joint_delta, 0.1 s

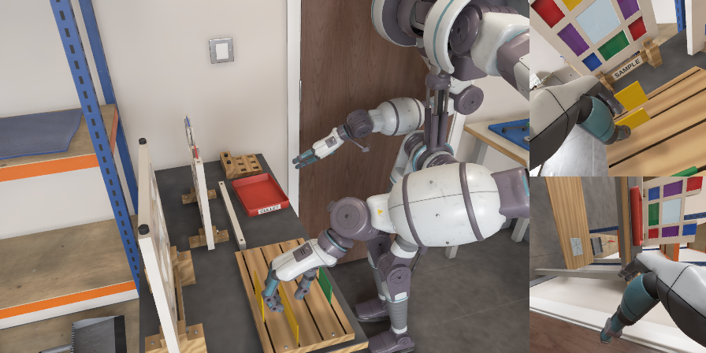R joints -38 6 -5 134 -28 -38 -25, 299 -269 -20, 37 -63 -69, 86 52 -1, 119, tips 21 -14 152, 30 130 154, 6 130 154. L joints 14 83 -39 113 26 -37 68, 534 510 70, 9 1 -100, -99 -13 -9, 32, tips 30 -31 154, 30 -83 155, 6 -84 155. Torso joints 568. Base. Camera 643 1110 774, -9 -85 -53, -99 13 -4

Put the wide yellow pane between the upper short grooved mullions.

Rt500500500i500500500m500500500 L496490499492487502503501t500500500i500500500m500500500 B500500500
